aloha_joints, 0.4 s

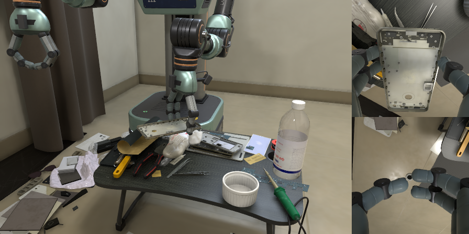R joints 68 -9 35 -5 -100 -106, 703 -147 572, 6 -2 -100, -39 92 -4, 3, tips 0 -11 130, 12 10 131, -12 8 130. L joints 33 -2 74 1 -103 -134, 593 214 429, 5 -4 -100, 70 71 1, 76, tips 0 46 145, 12 -47 146, -12 -46 146. Torso joints 308. Camera 1236 428 727, -87 -31 -38, -34 94 0
[0.569, -0.031, 1.292, 0.016, -1.805, -2.332, 0.60, 0.000, 0.046, 0.145, 0.012, -0.047, 0.146, -0.012, -0.046, 0.146, 1.185, -0.160, 0.614, -0.090, -1.739, -1.849, 0.02, 0.000, -0.011, 0.130, 0.012, 0.010, 0.131, -0.012, 0.008, 0.130, 0.308]

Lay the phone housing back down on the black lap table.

[0.417, 0.185, 1.390, 0.207, -1.819, -2.058, 0.48, 0.000, 0.030, 0.144, 0.012, -0.033, 0.146, -0.012, -0.032, 0.146, 1.242, -0.164, 0.603, -0.075, -1.800, -2.232, 0.00, 0.000, -0.009, 0.129, 0.012, 0.007, 0.130, -0.012, 0.008, 0.130, 0.308]
